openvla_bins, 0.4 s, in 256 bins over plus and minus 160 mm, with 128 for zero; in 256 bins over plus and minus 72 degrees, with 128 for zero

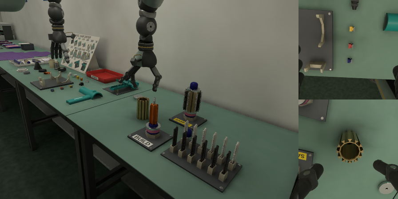R -19 -56 810, -4 92 40, -91 -20 36, 72, tips 0 -46 145, 23 102 129, 0 44 146, -23 100 132. L -499 -236 1111, -4 93 37, 71 29 -64, 126, tips 0 76 145, 23 -74 147, 0 -74 147, -23 -74 147. Base. Camera 404, 4 -93 -38

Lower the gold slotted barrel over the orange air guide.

125 147 139 126 113 123 146 128 128 128 128 128 128 128 128 128 128 128 128 128 128 128 128 128 128 255 128 128 128 128 128 128 128 128 128 128 128 128 128 128 128
